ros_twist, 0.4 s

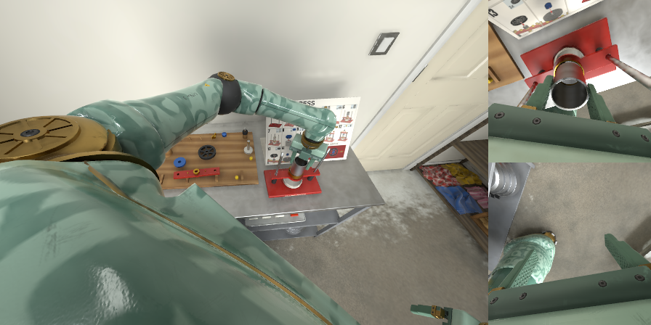R 351 -449 843, 0 0 -100, 0 -100 0, 110. L 513 113 957, 0 0 -100, 18 -98 0, 53. Base. Head 40 55. Camera 88 46 1482, 44 37 -82, 64 -77 0

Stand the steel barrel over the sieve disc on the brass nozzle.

right_twist: {linear: {x: 0.000, y: 0.000, z: 0.000}, angular: {x: 0.00, y: 0.00, z: 0.00}}
right_gripper: {position: 0.110}
left_twist: {linear: {x: 0.000, y: -0.002, z: -0.024}, angular: {x: 0.00, y: 0.00, z: 0.00}}
left_gripper: {position: 0.040}
cmd_vel: {linear: {x: 0.000, y: 0.000}, angular: {z: 0.000}}
head: {pan: 0.00, tilt: 0.00}
